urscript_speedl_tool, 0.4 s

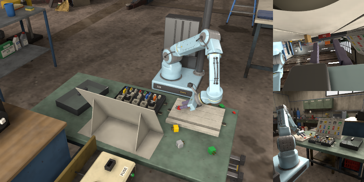R 272 896 1207, -75 57 34, -41 0 -91, 36. Base. Camera 941, 0 56 83, 100 1 0

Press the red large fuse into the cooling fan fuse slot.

speedl(in_tool([0.016, 0.002, 0.032, 0.00, 0.00, 0.00]), a=5)
rq_move(128)
set_base([0.000, 0.000, 0.000])
